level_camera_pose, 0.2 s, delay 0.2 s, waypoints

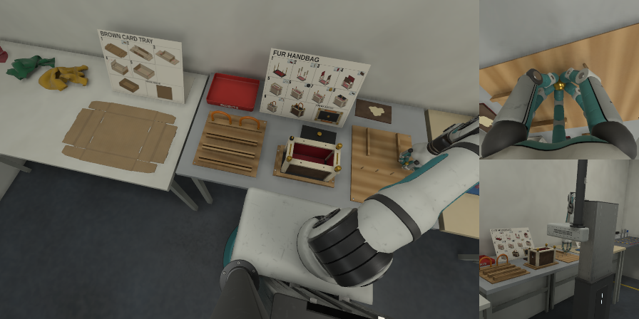R 744 904 366, 0 100 0, -99 0 -14, 15, tips 0 -15 146, 16 -5 146, 9 13 146, -10 12 147, -14 -4 146. Base. Camera 938, 0 92 39, 100 0 0
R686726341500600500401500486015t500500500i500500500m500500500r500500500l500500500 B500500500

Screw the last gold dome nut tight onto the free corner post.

R672710343500600500403500474001t500513493i483507489m488484488r513484487l518505489
